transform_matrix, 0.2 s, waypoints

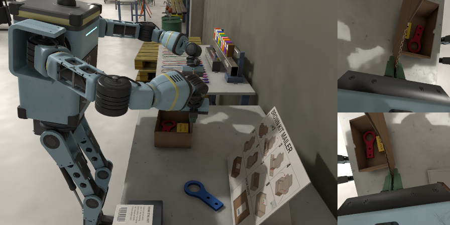R 535 -169 176, 3 47 -88, 100 -7 0, 2. L 552 163 165, -3 -47 -88, -100 6 0, 3. Base. Camera 444 -1153 725, -1 88 -47, 100 1 1
right matrix: 0.061 0.998 0.031 0.535 0.878 -0.068 0.475 -0.169 0.476 -0.001 -0.880 0.176; gripper: 0.002
left matrix: -0.051 -0.998 -0.031 0.552 -0.880 0.060 -0.470 0.163 0.471 0.003 -0.882 0.165; gripper: 0.003
base: 0.000 0.000 0.000

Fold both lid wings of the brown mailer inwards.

right matrix: 0.317 0.932 0.174 0.521 0.821 -0.361 0.442 -0.165 0.475 0.003 -0.880 0.176; gripper: 0.005
left matrix: 0.210 -0.971 0.114 0.537 -0.857 -0.239 -0.457 0.160 0.471 -0.002 -0.882 0.165; gripper: 0.005
base: 0.000 0.000 0.001
